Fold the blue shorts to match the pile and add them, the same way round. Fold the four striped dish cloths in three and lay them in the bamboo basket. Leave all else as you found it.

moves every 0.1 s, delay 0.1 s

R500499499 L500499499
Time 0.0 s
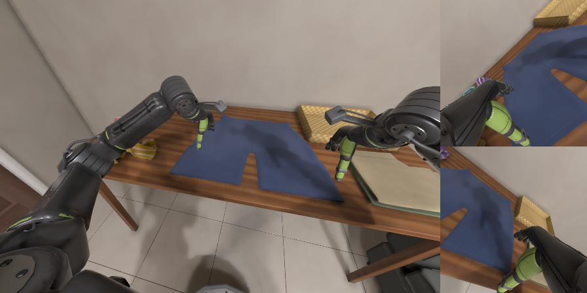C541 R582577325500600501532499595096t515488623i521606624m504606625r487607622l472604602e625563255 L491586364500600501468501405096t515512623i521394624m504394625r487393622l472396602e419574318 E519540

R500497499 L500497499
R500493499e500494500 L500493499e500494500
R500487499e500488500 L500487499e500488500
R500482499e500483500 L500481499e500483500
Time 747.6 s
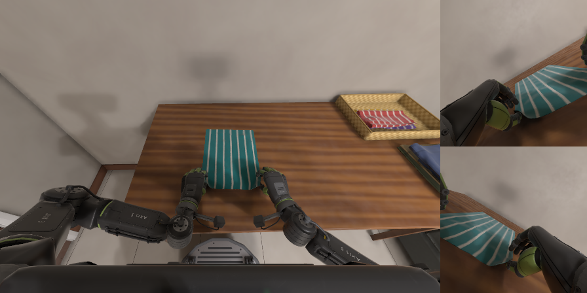C552 R542640319481581555497444583018t515530625i521563625m504563625r487564622l472565609e612609223 L489640318516581556501557418017t515469624i521437625m504437625r487436622l472435609e406601280 E500552

hold
R500499499
R500496498 L499496499
R500493498 L499493498
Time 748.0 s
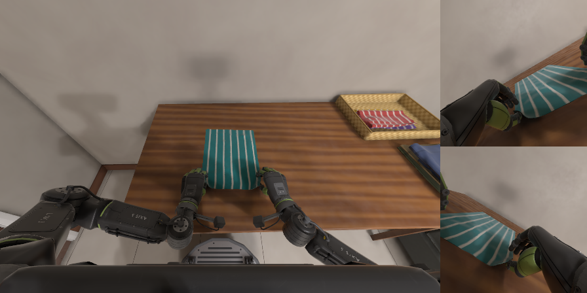C552 R542640319481581555497444583018t515530625i521563625m504563625r487564622l472565609e612609223 L489640318516581556501557418017t515469624i521437625m504437625r487436622l472435609e407601280 E500552

R500490497 L500489496
R500487495 L500487495
R500485494 L500485495
R500484494 L500484495e501496504
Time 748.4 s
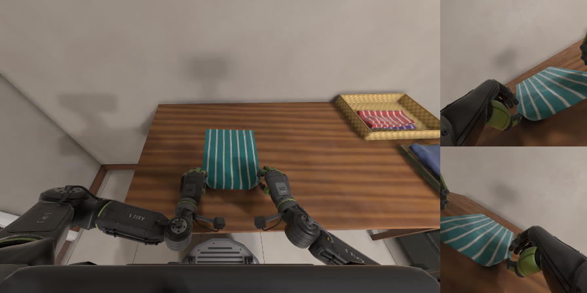C552 R542636317481581555497444582018t515530625i521563625m504563625r487564622l472565609e613608223 L489636316516581556501557418017t515469624i521437625m504437625r487436622l472435609e406601280 E500552

R500486495 L500486495
R500490496 L500490496
R499494498 L500494498
hold
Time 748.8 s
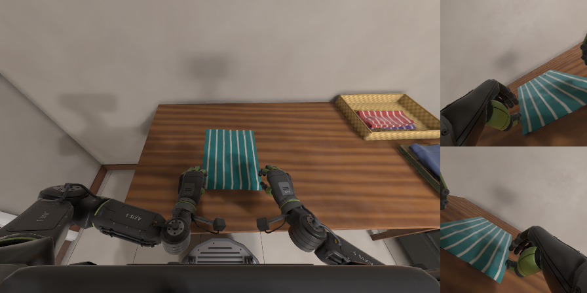C552 R543631315481581555497444583018t515530625i521563625m504563625r487564622l472565609e615606223 L489631314516581556501557418017t515469624i521437625m504437625r487436622l472435609e406600281 E500552

hold
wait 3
R500500501 L499500501
hold
R500500501
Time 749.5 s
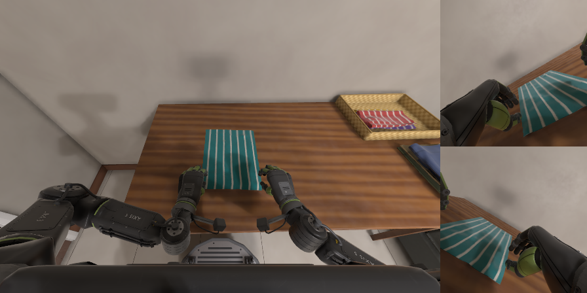C552 R542630315481581555497444582018t515530625i521563625m504563625r487564622l472565609e615606223 L489630314516581556501557418017t515469624i521437625m504437625r487436622l472435609e406600281 E500552

hold
hold
R499499503498500499500t500495499i500505500m500505500r500505500l500506500 L500499503497500501500t500506500i500494500m500494500r500494500l500494500
R499499507495500498500t500490499i500510500m500510500r500510500l500511500 L501500508494501502500t500511500i500489500m500490500r500489500l500489500
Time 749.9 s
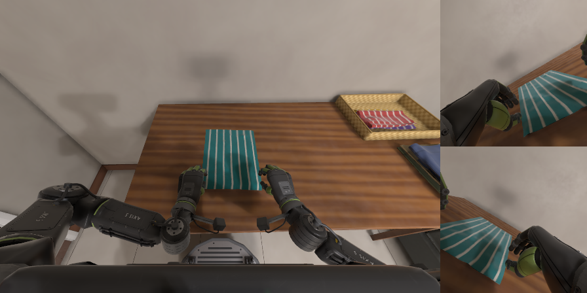C552 R543630315481582555497444583018t515530625i521563625m504563625r487564622l472566609e615606223 L489630314516581556501557418017t515469624i521437625m504437625r487436622l472435609e406600281 E500552

R499499514490499497500t500491500i500509500m500509500r500509500 L502500515490502503500r500491500
R498499519486499495500 L501500521486503505500
R497500521484498494500i500502500 L501500525484504505500e499478518
R497501522483498494500 L501502526483504505500e500476519
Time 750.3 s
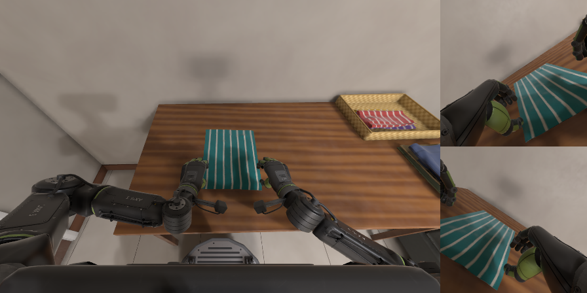C552 R542631321486590541493458590038t515521624i521573625m504573625r487574622l472576609e615607235 L489631321512590541495542409038t515480624i521427625m504427626r487426622l472424609e406595285 E500552

R497504523483499494500 L502505526483503506500e504479519
R497508523483499494500 L502508525483503506500
R497514522483499494500 L502514524483502506500
R497517521485500494500e483500535 L501517523484502506500
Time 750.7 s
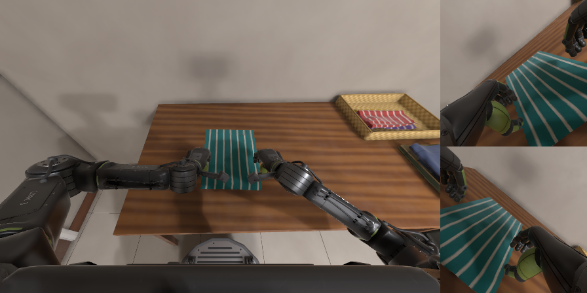C552 R541634330494598516489483598038t515520625i521573625m504573625r487574622l472576609e610608254 L490634331505599516488517402038t515480624i521427625m504427626r487426622l472424609e407586292 E500552

R497515516489500496500 L501515517488502504500
R498510510493500497500 L501509510493501502500
L500504503
R499500500499500500500
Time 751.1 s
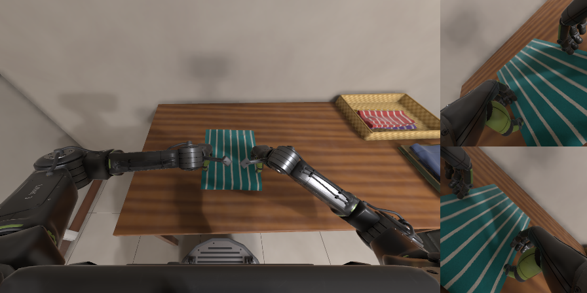C552 R541640336500600501488499599038t515520625i521573625m504573625r487574622l472576609e604608264 L491641337500600500486500401038t515480624i521427625m504427626r487426622l472424609e411584296 E500552

R500499499
hold
hold
hold
hold
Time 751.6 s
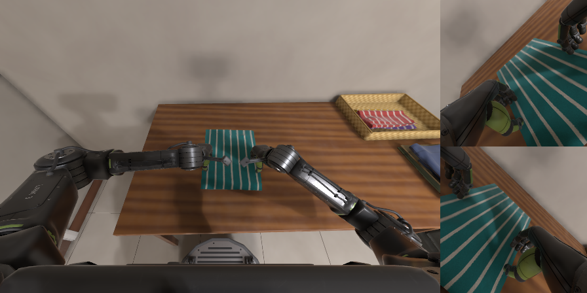C552 R541640336499600501488499599038t515520625i521573625m504573625r487574622l472576609e604609265 L490641337500600501486501401038t515480624i521427625m504427626r487426622l472424609e411584296 E500552

R500499498 L500499498
hold
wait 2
R500502499 L499502500
R500505499501499499500 L499505500
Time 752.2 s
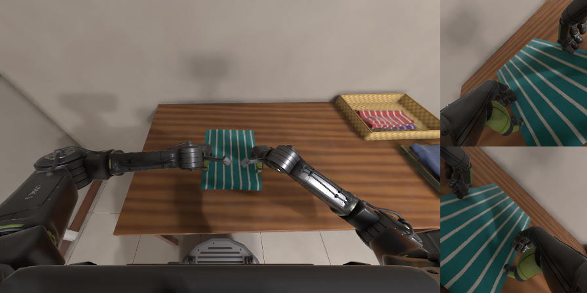C552 R541641336499600501488499599038t515520625i521573625m504573625r487574622l472576609e604609265 L490641337500600501486501401038t515480624i521427625m504427626r487426622l472424609e411584296 E500552

hold
L500500499
L500499499500500500500
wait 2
R499501499 L500500499
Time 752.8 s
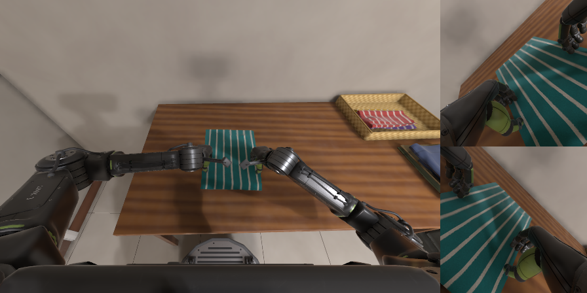C552 R541642336500600501488499599038t515520625i521573625m504573625r487574622l472576609e604609264 L490642337500600501486501401038t515480624i521427625m504427626r487426622l472424609e412585296 E500552

R499502499 L500501499
R500504499500501500500 L500503499
R500504500 L500504499
R499505499 L500504499
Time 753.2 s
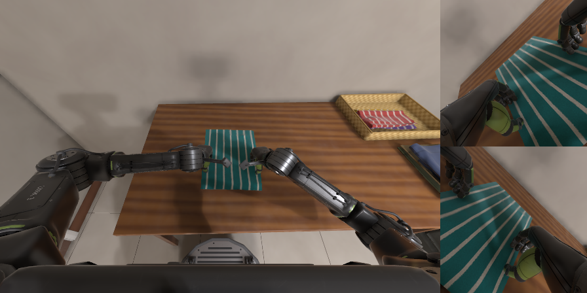C552 R541643336500600501488499599038t515520625i521573625m504573625r487574622l472576609e604609264 L490643337500600501486501401038t515480624i521427625m504427626r487426622l472424609e412585296 E500552

R500499499 L500499499
hold
Rt501500500 L499498500
hold
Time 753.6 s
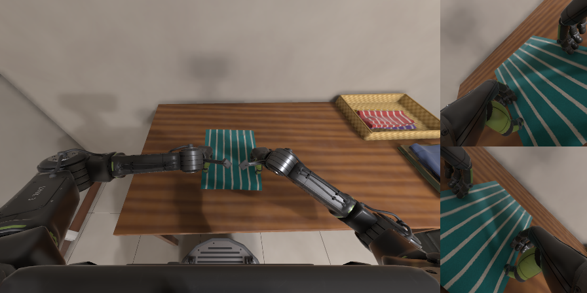C552 R541644336500600501489499599038t514520624i521573625m504573625r487574622l472576609e604609264 L491644337500600501486501401038t515480624i521427625m504427625r487426622l472424609e412586296 E500552

hold
Rm500501500
hold
R499500499 L500500499
R499501499499500501500 L500501499
R499502499 L500502499
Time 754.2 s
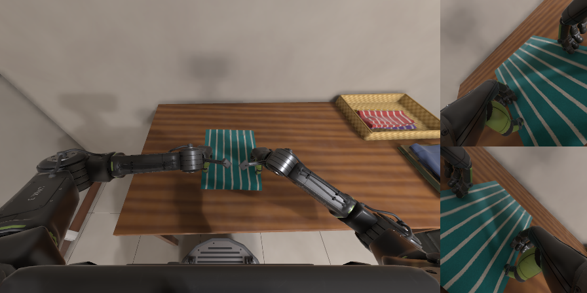C552 R541644336500600501489499599039t515520624i521573625m504574625r487574622l472576609e603609264 L490644337500600501486501401038t515480624i521427625m504427625r487426622l472424609e412586295 E500552

R500503499500500500500t501500500 L500503500
Rm500500501 L500503499
L499503499m500499500
hold
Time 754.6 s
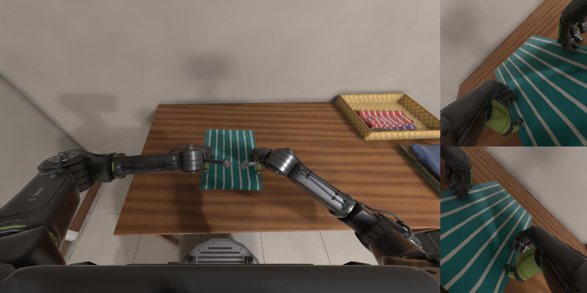C552 R541644336500600501489499599039t514520624i521573625m504574625r487574622l472576609e604610264 L490645338500600501486501401038t515480624i521427625m504427625r487426622l472424609e412586296 E500552

Rt502500500 Lm500498500
Lt501499500
Lm500498501
Li500499500
hold
Rt501502500i500498500m500498500r500497500l500498500 Lt501497500i500501500m500501501r500503500l500503500
Rt500505500i500496500m500495500r500494500l500495500 Lt500495500i500504500m500504500r500506500l500505500
Ri500496500 Lm500505500l500505500
Ri500496500m500495500r500494500l500495500 Lt500496500i500504500m500505500r500506500l500505500
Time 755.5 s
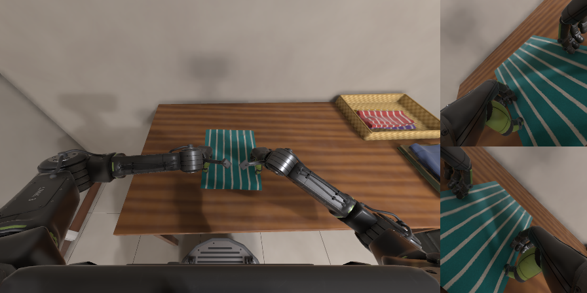C552 R541644336500600501488499599036t515521624i521572625m504571625r487571622l472574609e603610264 L490645338500600501486501401036t515479624i521428625m504428625r487429622l472427609e412586296 E500552

Rt500504500i500496500m500495500r500494500l500495500 Lt500496500i500504500m500504500r500506500l500505500
Rt500505500i500496500r500494500l501495500 Lt500496500i500504500m500504500r500506500l500505500
Ri500495500m500496500r500494500l501494500 L500502499t500495500i500505500m500504500r500506500l501505500
Rt500505500i500496500m500496500r500494500l500494500 Li500505500m500504500r500506500l501505500
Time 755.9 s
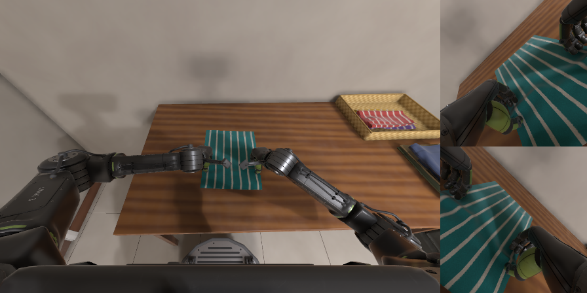C552 R541644336500600501488499599027t515524624i521567625m504565625r487563622l472567609e603610264 L490645338500600501486501401027t515476624i521433625m504434625r487437622l472433609e412586296 E500552

Rt500506500i500495500m500496500r500494500l500495500 L499503499t501495500i500505500m500504500r500506500l500505500
Rt500506500i500495500m500496500r500494500l500494500 Lt501495500i500505500m500504500r500506500l500505500
Rt501507500i500495500m500495500r500494500l500494500 Lt501494500i500505500m500504500r500506500l500505500
R500502500t501507499i500495500m500495500r500494499l500494500 Lt500494500i500505500m500504500r500506500l500505500
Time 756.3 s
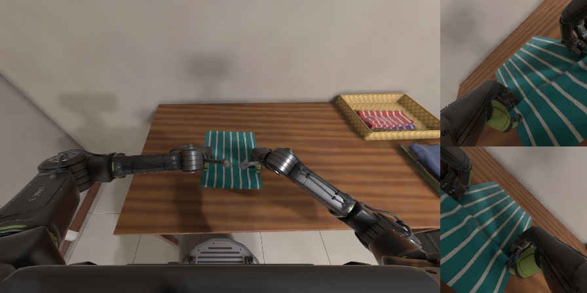C552 R541644336500600501488499599018t514528625i521561625m504560625r487555622l472560609e603609265 L490644338500600501486501401018t515472625i521439625m504439625r487444622l472440609e412586296 E500552

Rt501508499i500495500m500495500r500494499l500494500 Lt500494500i500505500m500504500r500506499l500505500
R500503500t500507500i500495500m500495500r500495500l500494500 Lt500494500i500506500m500504501r500505499l500505500
Rt500505500i500494500m500495500l500495500 L499502499t501493499i500506499m500505500l500505500
Rt500506500i500494500m500495500 Lt501498499i500506499m500505500l500505500
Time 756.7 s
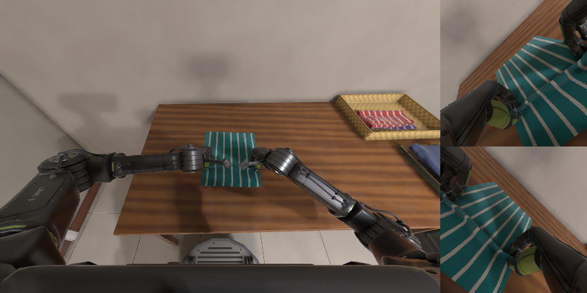C552 R541644336500600501488499599005t515534625i521555626m504554625r487548622l472552610e603610264 L490644338500600501486501401008t514467625i521445626m504443625r487452621l472446609e412586296 E500552

Rt500508499i500493498m500495500 Li500506499m500505500
Rt500505499i500496499m500499500 L500503499m500505500
Rt501512496i499494498m500497499 Li500505499m500505500
Rt502519493i499491496m501496497 Lt500492498i499503499m500501499
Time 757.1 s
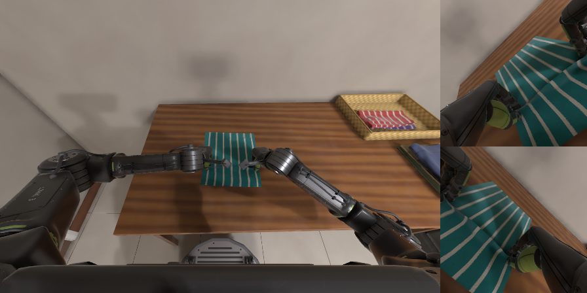C552 R541644336500600501488499599000t515536626i521550625m504550626r487547622l472549610e603610264 L490644338500600501486501401002t515467625i521450626m504450625r487453621l472451609e412586296 E500552

R500502499t502522492i499488495m501495497 Lt501484496i499506497m500502498
Lt502478493i499509496m500504497
R500503500
Lm501505498
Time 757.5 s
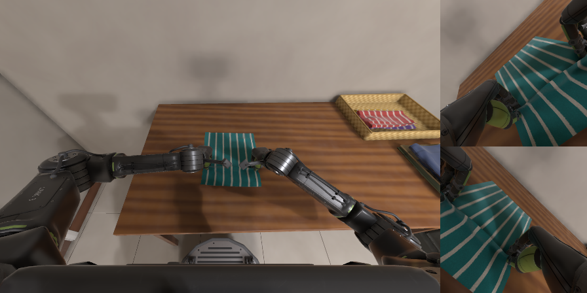C552 R541644336500600501488499599000t515538625i523550625m504550625r487547622l472549610e603610264 L491644338500600501486501401000t515465624i522449626m503450625r487453621l472451609e412586296 E500552

hold
hold
R500502499
hold
R500503499
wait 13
R500498500 L499499498
R500493500 L499494498
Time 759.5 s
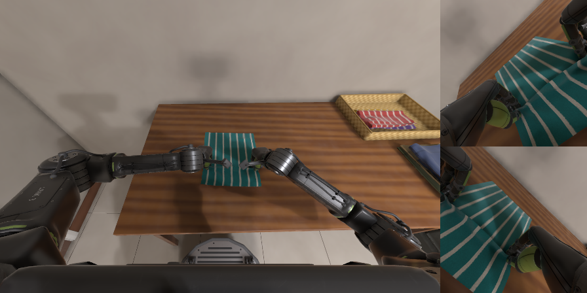C552 R541644336500600501488499599000t515538625i523549625m504550625r487547622l472549610e603610264 L490644338500600501486501401000t515465624i523449626m504450625r487453621l472451609e412586296 E500552

R500485500501499500500 L499485499501500500500
R500478499502499500500 L500477499
R500480499 L500479498501500500500
R500487500 L500486499
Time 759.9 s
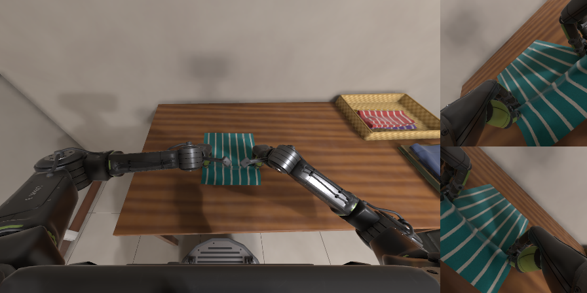C552 R541638336500600502488498599000t516539625i523550626m504550625r487547622l472549610e604608265 L490639337500600502486502401000t515464624i523449626m504450626r487453621l472451609e411584296 E500552

R499493500 L499493499
hold
hold
hold
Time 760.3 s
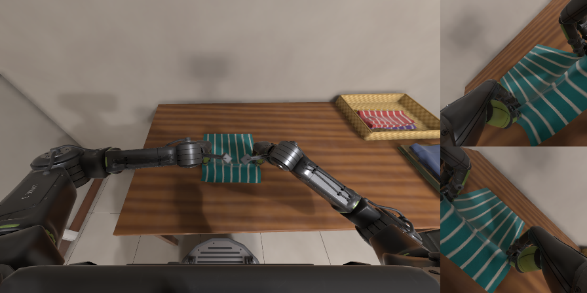C552 R541635336500600502488498599000t516539625i523550626m504550625r487547622l472549610e604608266 L490636337500600502486502401000t515464624i523449626m504449626r487453621l472451609e411583296 E500552

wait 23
R500495500501499500500 L500495500501500500500
R499489502 L500489502
R499481504502498500500 L500481504502499500500
R498476506503498500500 L499475506503499500500e500487506
R498472508503498499500 L499471507503499500500e500484507
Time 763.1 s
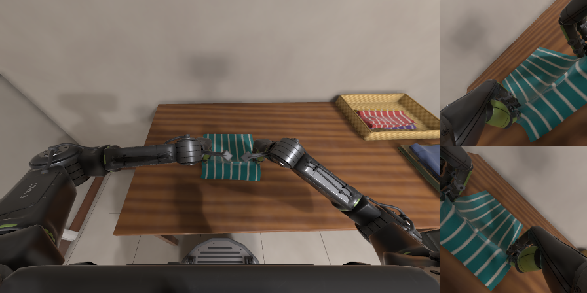C552 R540631337500600504486496599000t515539625i523550626m504550625r487547622l472549610e604607268 L490631338500600504486503401000t515464624i523449626m504449626r487453621l472451609e411582297 E500552

R497471509503497499500 L498470509503499500500
R497471511503498500500 L499470510503500500500
R497471512503499500500 L498471511504500500500
R497471513504500500500 L498471512504500500500
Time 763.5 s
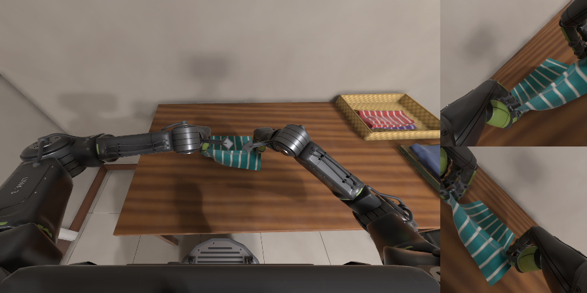C552 R540619342500600508483492598000t515539625i523550626m504550625r487547622l472549610e603603274 L490619342500600508487508401000t515464624i523449626m504449626r487453621l472451609e411575300 E500552

R497472514504500500500 L497472513504500501500
R497473515504500500500 L497473514504501501500
R497473516504500500500 L497473515504501500500e500484504
R497473517504499500500 L497473516504500500500
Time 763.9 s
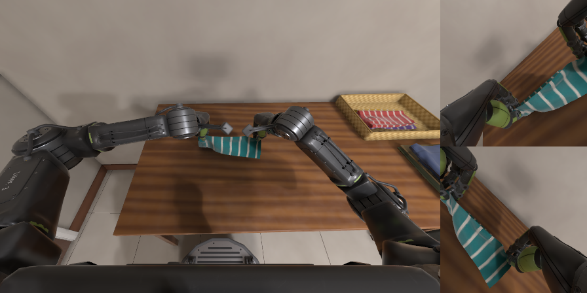C552 R538607348500599514482486597000t515539625i523550626m504550625r487547622l472549610e600600281 L489607349499599514487514402000t516464624i523449626m504449626r487453621l472451609e411570301 E500552

R497473517504499500500 L496473517504500500500
R497474517504500501500 L497474516504500500500
R497474517504500500500 L497475517504500500500
R496474518505500500500 L497475517504500500500
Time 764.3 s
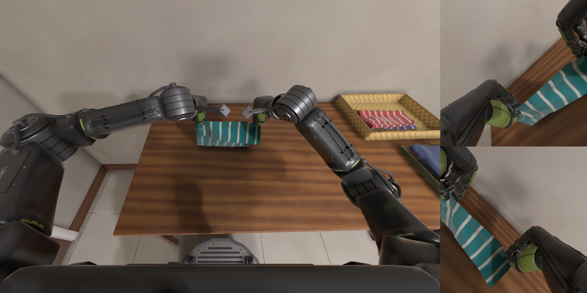C552 R537596356500598519482481596000t515539625i523550626m504550625r487547622l472549610e597595288 L487596356499598520487519403000t516464624i523449626m504449626r487453621l472451609e410564302 E500552

R496475518505500500500 L497475517505500500500
R497476518505500500500e494486513 L497475517505500500500
R497476518505500501500e494485513 L497475518505500500500
R497476519505500501500 L497476519505500500500e501487502
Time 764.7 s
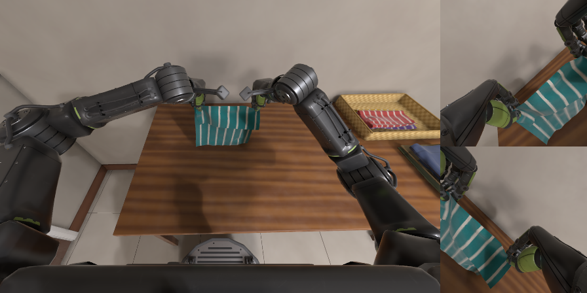C552 R536586364500597526482475595000t515539625i523550626m504550625r487547622l472549610e593589294 L486586364499597526487525404000t516464624i523449626m504449626r487453621l472451609e411560304 E500552

R497476519505500500500 L497476520505500500500
R497476520505500500500 L497477520504500500500
R497478520504500500500 L497478520504500500500
R497478520504500500500 L497478520505500500500
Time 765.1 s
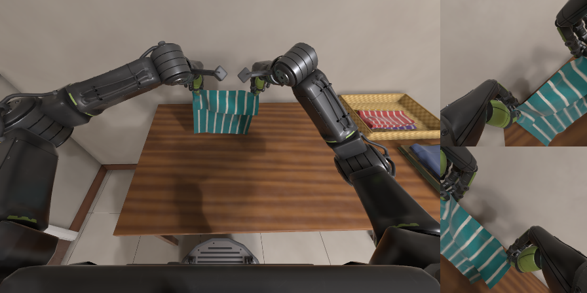C552 R534576373499595532482468593000t515539625i523550626m504550625r487547622l472549610e590583299 L485576373499595532486531406000t516464624i523449626m504449626r487453621l472451609e413555305 E500552

R497480519505500500500 L497480518505500500500
R498485514 L498485513
R499490508502500500500 L499489508502500500500
R500494503 L500494503
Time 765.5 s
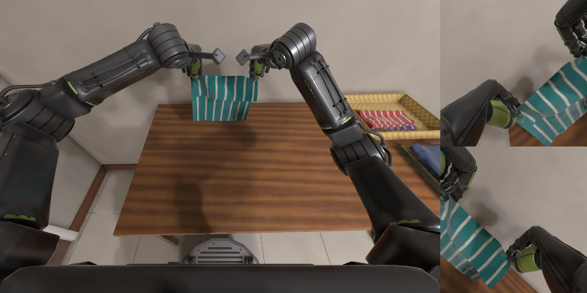C552 R533568382499593537482464591000t515539625i523550626m504550625r487547622l472549610e586578303 L484568381499593537486536408000t516464624i523449626m504449626r487453621l472451609e415552306 E500552

hold
R500499499501500500500 L500499499
hold
hold
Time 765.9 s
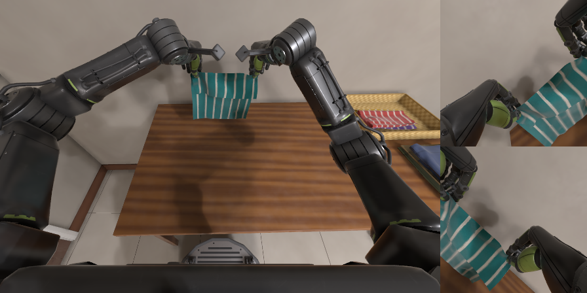C552 R533567383499593538482463591000t515539625i523550626m504550625r487547622l472549610e586578304 L484567383499593538486537408000t516464624i523449626m504449626r487453621l472451609e415551306 E500552

hold
hold
hold
hold
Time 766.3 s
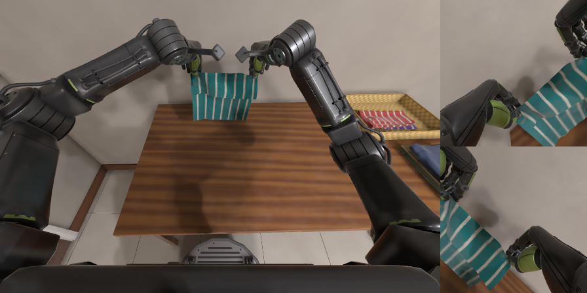C552 R533567383499593538482463591000t515539625i523550626m504550625r487547622l472549610e586578304 L484567383499593538486537408000t516464624i523449626m504449626r487453621l472451609e415551306 E500552

R500498498
L501498498
hold
hold
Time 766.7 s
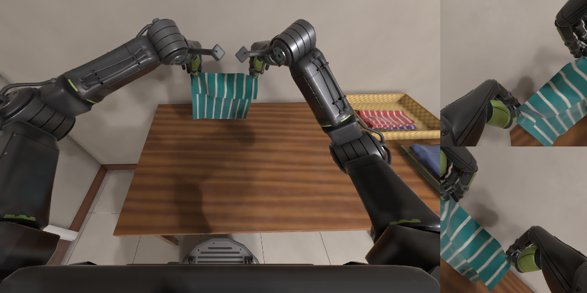C552 R533567383499593538481463591000t515539625i523550626m504550625r487547622l472549610e586578304 L484567383499593538486537408000t516464624i523449626m504449626r487453621l472451609e415551306 E500552

L500499499
hold
hold
hold
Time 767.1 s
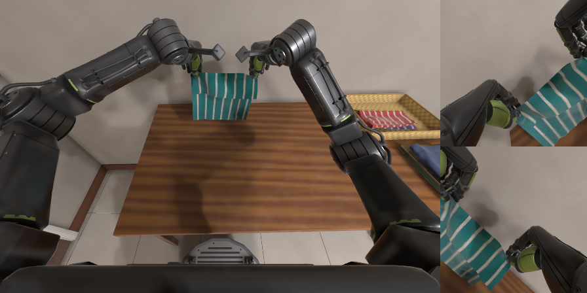C552 R533567383499593538482463591000t515539625i523550626m504550625r487547622l472549610e586578304 L484567383499593538486537408000t516464624i523449626m504449626r487453621l472451609e416551306 E500552

hold
hold
hold
hold
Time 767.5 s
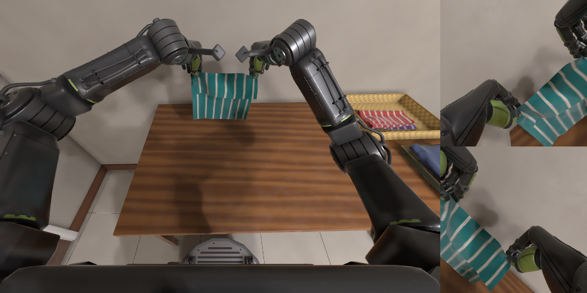C552 R533567383499593538482463591000t515539625i523550626m504550625r487547622l472549610e586578304 L484567383499593538486537408000t516464624i523449626m504449626r487453621l472451609e416551306 E500552

B500498500
B500495500
B500490500
B500485500
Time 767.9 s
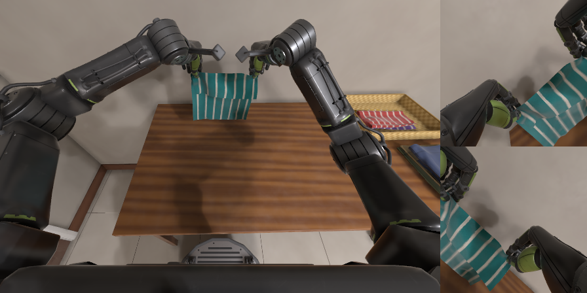C552 R533567383500593538481463591000t515539625i523550626m504550625r487547622l472549610e586578304 L484567383499593538486537408000t516464624i523449626m504449626r487453621l472451609e416551306 E500552

B500480500
B500476501
B500471501
B500467501
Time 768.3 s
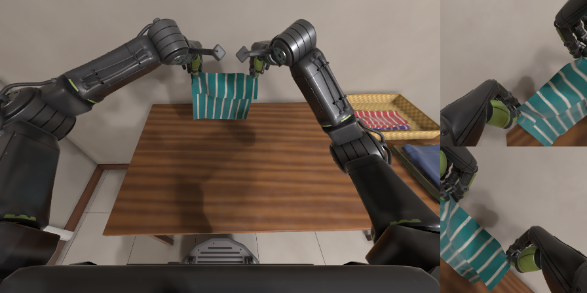C552 R534567383499593538482463591000t515539625i523550626m504550625r487547622l472549610e585578304 L484567383499593538486537408000t516464624i523449626m504449626r487453621l472451609e415551306 E500552

B499462500
B499459500
B500455501
B500451501
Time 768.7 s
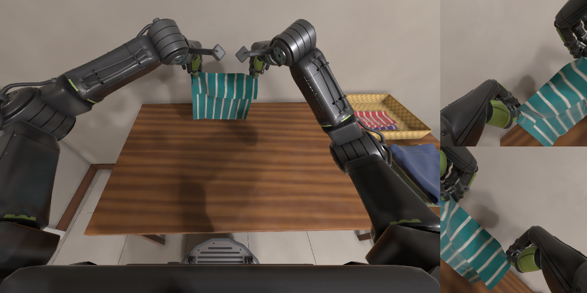C552 R533567383499593538482463591000t515539625i523550626m504550625r487547622l472549610e584578304 L484567383499593538486537408000t516464624i523449626m504449626r487453621l472451609e414551306 E500552

B500447501
B499444501
B499442501
B500439501
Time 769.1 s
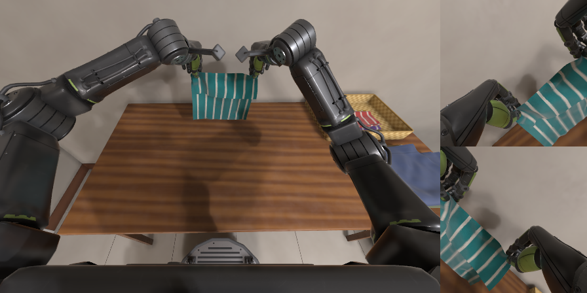C552 R533567383499593538482463591000t515539625i523550626m504550625r487547622l472549610e583578303 L484567383499593538486537408000t516464624i523449626m504449626r487453621l472451609e413551306 E500552

B500437501
B500435501
B499433501
B499431501
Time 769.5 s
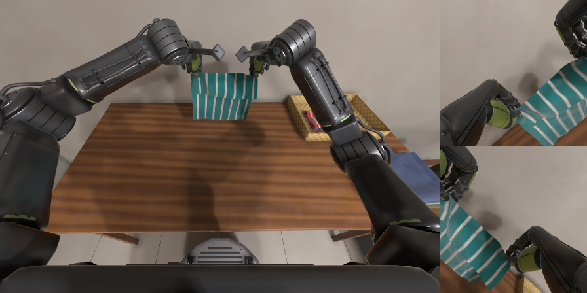C552 R533567383499593538482463591000t515539625i523550626m504550625r487547622l472549610e583578304 L484567383499593538486537408000t516464624i523449626m504449626r487453621l472451609e412551306 E500552

B500431501
B500430502
B500429502
B499429501
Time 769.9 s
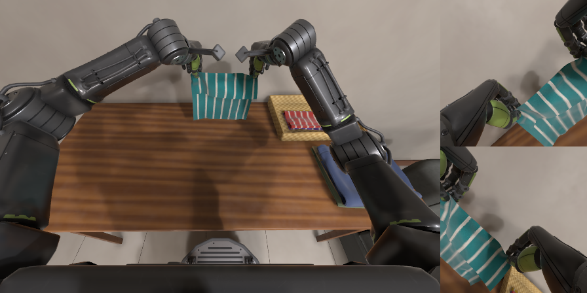C552 R533567383499593538482463591000t515539625i523550626m504550625r487547622l472549610e582578304 L484567383499593538486537408000t516464624i523449626m504449626r487453621l472451609e412551306 E500552

B499429501
B500430501
B500432501
B499433501
